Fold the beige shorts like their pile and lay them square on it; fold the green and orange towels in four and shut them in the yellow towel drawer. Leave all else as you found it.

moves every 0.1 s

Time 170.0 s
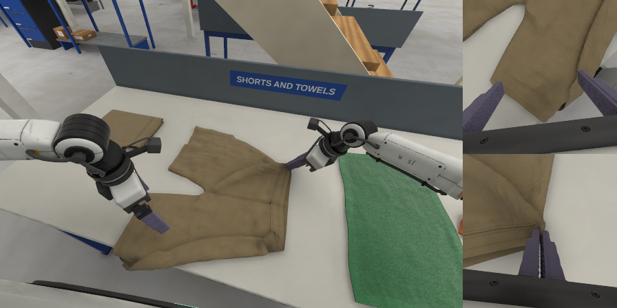C548 R556635359464588530564500577004e614560273 L454616309506600504563499422128e379530280 E509549

L529500505494485508500e543488550
L530501503494484505500
L530502502494483503500
L530503502493484502500
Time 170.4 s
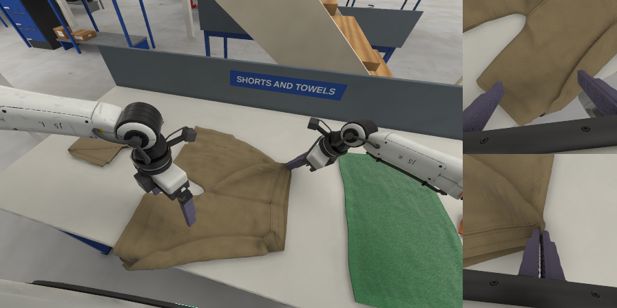C548 R556635359464588530564500577004e614560273 L467616310498600494580498440128e396527298 E509549

L531505501493484502500
L530506501494485502500
L529507501495485502500
L528507501495486502500
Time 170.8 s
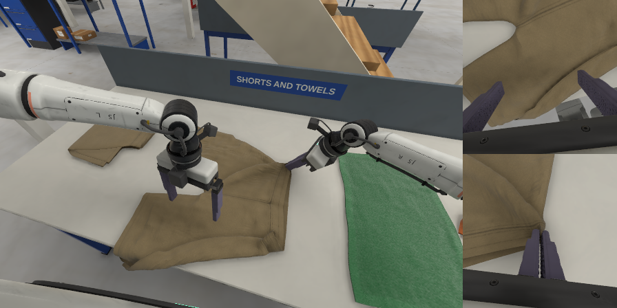C548 R556635359464588530564500577004e614560273 L480619311497599484592497461128e410529307 E509549

L527508500495487502500
L526508500495487501500
L525509499496488501500
L524509499496489501500
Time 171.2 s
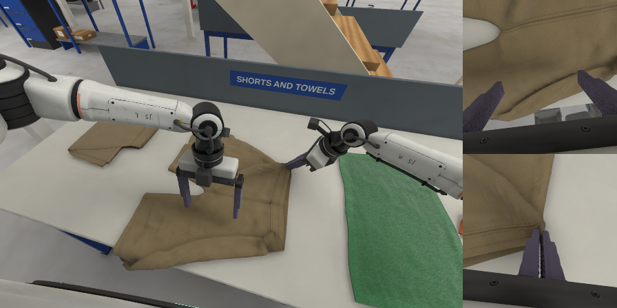C548 R556635359464588530564500577004e614560273 L491623310498597476598497479128e422533312 E509549

L523509499496489501500e521505506
Re501498500 L521508499496490501500e520505504
L520508499497491501500
L520508499497491501500
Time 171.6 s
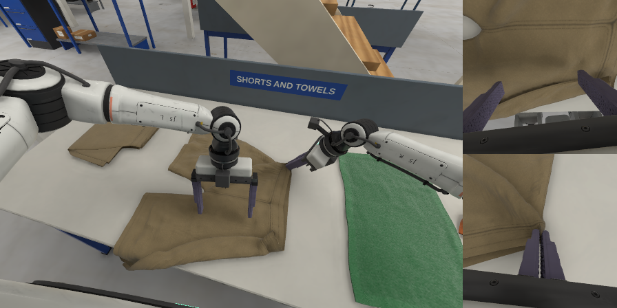C548 R556634359464588530564500577004e615559273 L501626310500596470600498494128e431536314 E509549

L519508499497491501500
L518508498497491501500
L517507498497492501500
L511504499
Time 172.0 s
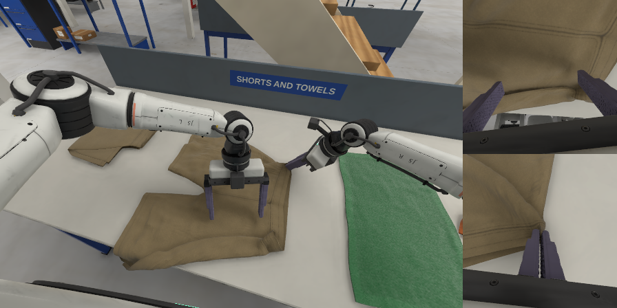C548 R556635359464588530564500577004e614559273 L508629309502594466600500506128e438540315 E509549

L504501500500498500500
L500500500
L499500500500500500500
L499501500
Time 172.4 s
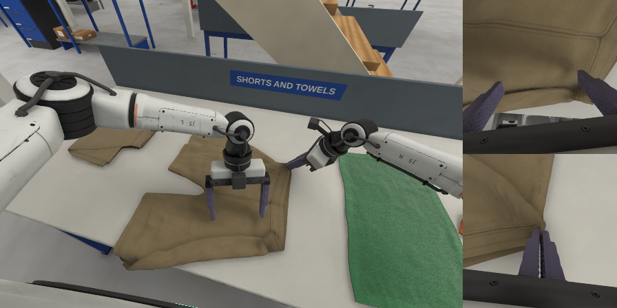C548 R556635359464588530564500577004e614559273 L508630309502594466600500507128e438541315 E509549

L500506499
L500510498
L500512497
L501513497
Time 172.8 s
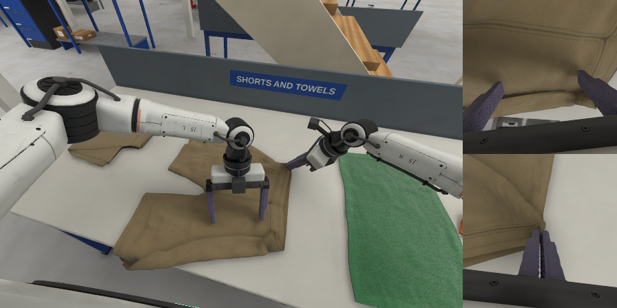C548 R556635359464588530564500577004e614559273 L508634308502594466600500507128e439543315 E509549

L501512496
L500510495
L500507493
L501503492
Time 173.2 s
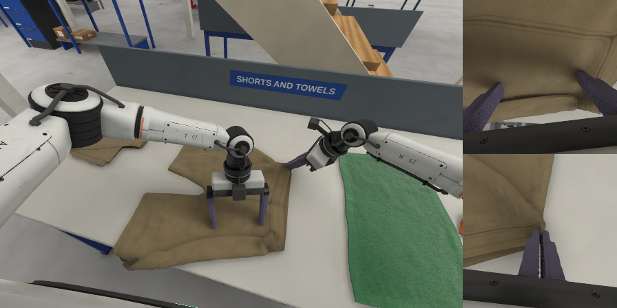C548 R556635359464588530564500577004e614559273 L509638306502594466600500507128e439545314 E509549

L501501490
L501500487
L501500485
L501500482
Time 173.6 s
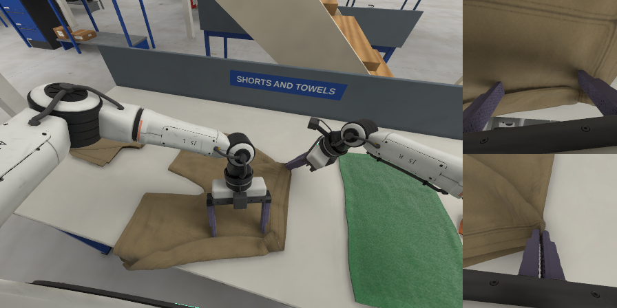C548 R556635359464588530564500577004e614559273 L509638300502594466600500507128e439545314 E509549

L501500480
L500500478
L500500477
L501500478
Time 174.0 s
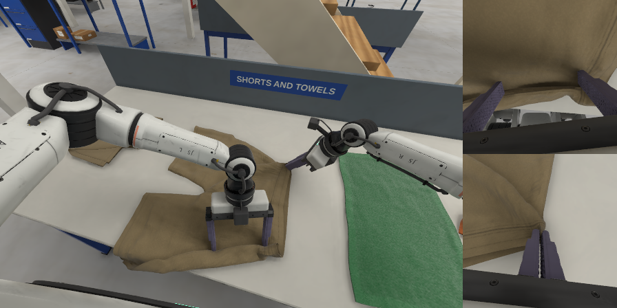C548 R556635359464588530564500577004e614559273 L510638290502594466600500507128e439545314 E509549

L501500478
L501500479
L501499479
L501499479
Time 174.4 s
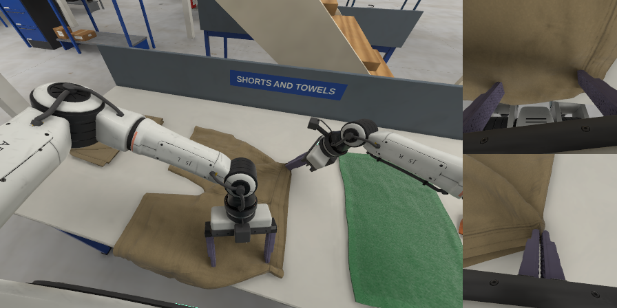C548 R556635359464588530564500577004e614559273 L510638281502594466600500507128e440545314 E509549

L501499481
L501499481
L501499483
L501499484
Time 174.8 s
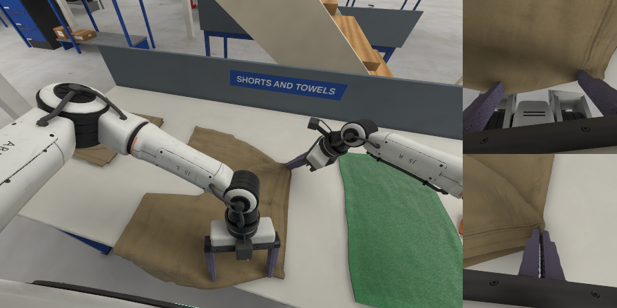C548 R556635359464588530564500577004e614559273 L511637273502594466600500507128e442545314 E509549

L501499485
L500498487
L500497488
L501495490
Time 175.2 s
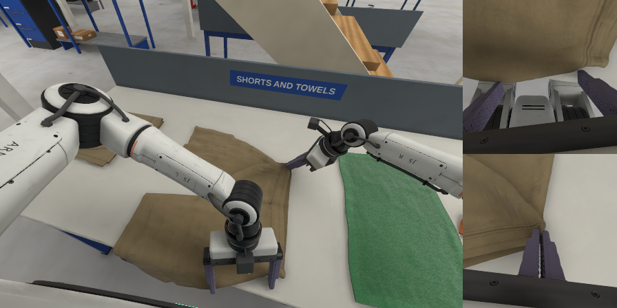C548 R556635359464588530564500577004e614559273 L511636268502594466600500507128e443545314 E509549

L501493491e504493501
L500493492
L500493492
L501493493
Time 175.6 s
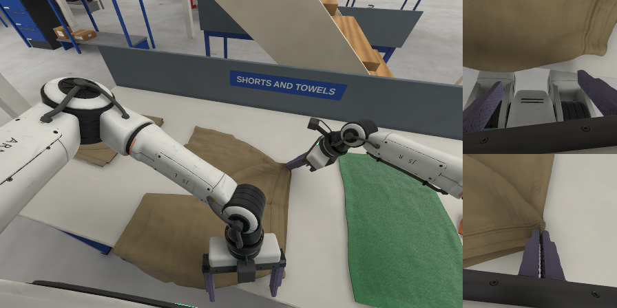C548 R556635359464588530564500577004e614559273 L511634264502594466600500507128e445543315 E509549

L500495495
hold
hold
hold
L493491504501501500500
